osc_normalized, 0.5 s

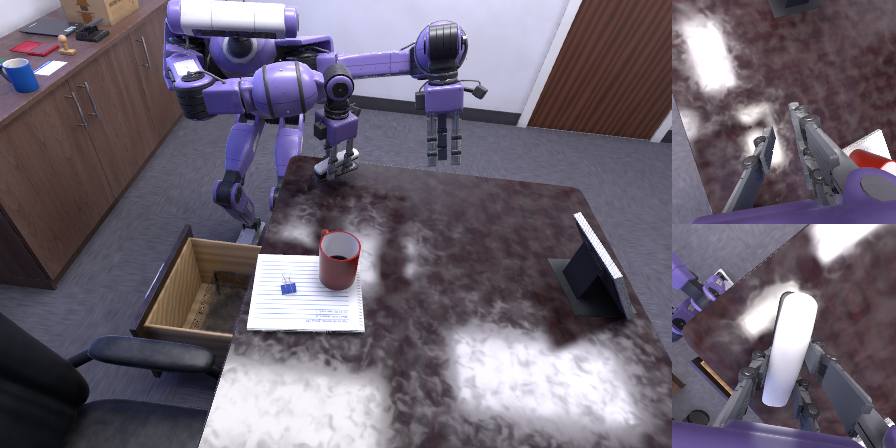R 431 317 806, -1 2 -100, 74 68 0, 31. L 525 581 946, 27 21 -94, 96 -6 26, 28. Camera 1366 374 1485, -72 -3 -69, -10 99 7

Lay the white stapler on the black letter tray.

[0.086, -0.560, 0.095, -0.006, -0.003, -0.127, 0.69, -0.001, 0.001, 0.000, 0.000, 0.000, 0.000, 0.56]
